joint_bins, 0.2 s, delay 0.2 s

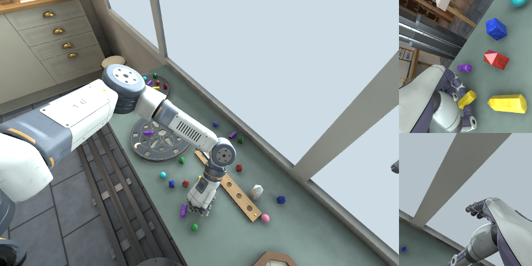R joints 94 20 -65 84 58 -97 54, 640 -63 396, 0 0 -100, 100 0 0, 96, tips 15 -12 123, 21 106 124, 4 106 125, -13 107 122, -28 104 102. L joints 73 40 -108 93 119 -74 -144, 381 141 -2, -2 -35 -94, 100 3 -3, 9, tips 17 -25 106, 19 -54 107, 7 -44 68, -10 -40 61, -21 -40 55. Torso joints 719. Camera 276 11 632, 35 49 -79, 81 -59 -1

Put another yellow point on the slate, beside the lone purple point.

128 128 128 129 128 128 128 255 128 128 128 128 128 128 128 128 128 128 128 128 128 128 128 131 139 130 137 130 130 136 19 128 128 128 128 128 128 128 128 128 128 128 128 128 128 128 128
